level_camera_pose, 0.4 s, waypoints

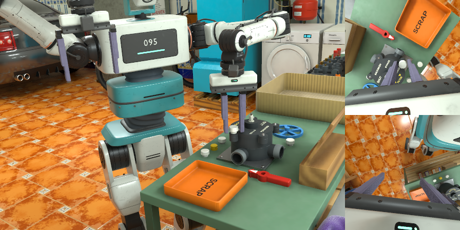R -247 221 1021, 0 100 0, 92 0 40, 128. L 153 415 1007, 0 100 0, -100 0 -2, 35. Camera 528, -2 34 94, 100 7 0
R438555505500600500592500540128 L538604502500600500400500498035

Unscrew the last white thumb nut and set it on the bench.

L538604502500600500404500528000
